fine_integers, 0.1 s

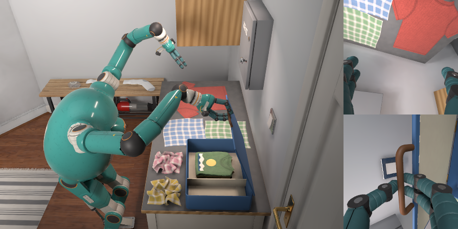R 699 -152 408, 88 1 -47, -47 0 -88, 2, tips 0 -10 145, 12 10 146, -12 10 146. L 464 381 401, 49 19 -85, -35 94 1, 126, tips 0 75 145, 12 -74 147, -12 -74 147. Base. Camera 553 -1212 1187, -7 80 -59, 100 6 -4
69940,-15173,40845,-15634,15591,-9262,228,0,-979,14475,1151,962,14642,-1152,957,14625,46445,38082,40135,-4617,25570,1418,12610,0,7514,14545,1151,-7404,14655,-1151,-7405,14655,0,0,0

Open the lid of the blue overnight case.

70805,-15220,41156,-15569,15501,-9365,12,0,-779,14375,1152,662,14542,-1151,657,14525,46452,38121,40154,-4619,25568,1416,12610,0,7514,14545,1152,-7404,14655,-1151,-7404,14655,1,-15,0
